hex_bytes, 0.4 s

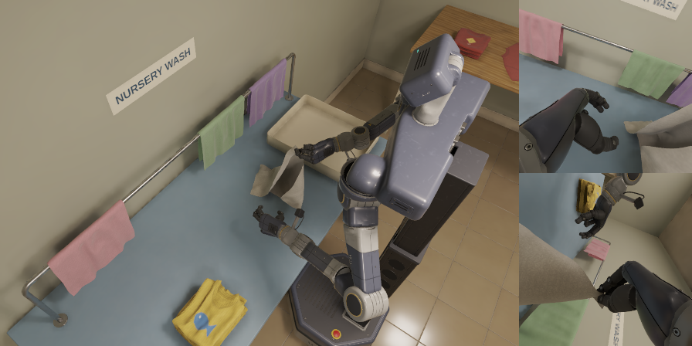R 178 1086 946, -83 33 45, -49 -4 -87, 0, tips 15 39 125, 25 48 125, 4 47 125, -10 43 56, -22 42 51. L 73 1234 771, 4 56 83, 99 11 -12, 57, tips 15 -11 124, 23 -83 125, 6 -83 125, -10 -40 66, -22 -39 60. Base. Camera 2218, 2 79 61, 100 -3 0

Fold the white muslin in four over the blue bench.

800800800800800800FF6800800800800800800800800800800800800800800800800800800800800800687800800800800800800800800800800800800800800800800800800
